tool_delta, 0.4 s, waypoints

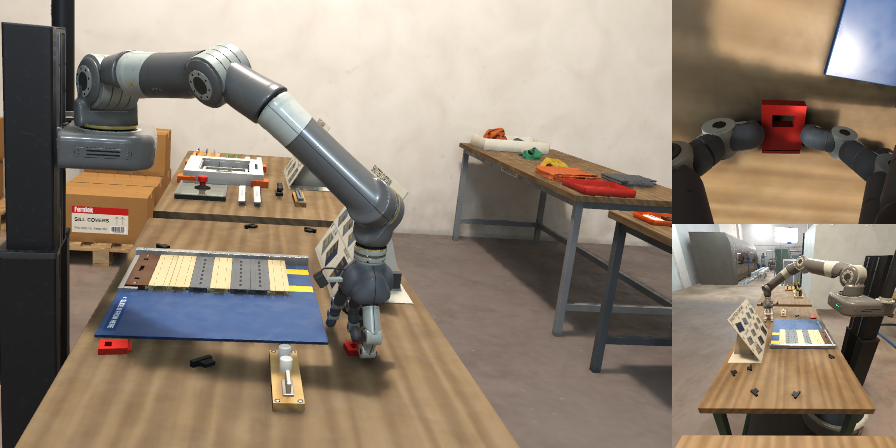R 90 535 1262, -1 100 5, -23 -5 97, 32, tips 0 -30 158, 30 110 169, 0 25 160, -30 108 169. Base. Camera 541, 2 23 97, 100 -9 0

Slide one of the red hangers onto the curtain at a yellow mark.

R502508473500499511485t500502499i500497502m500496499r500499501 B500500500
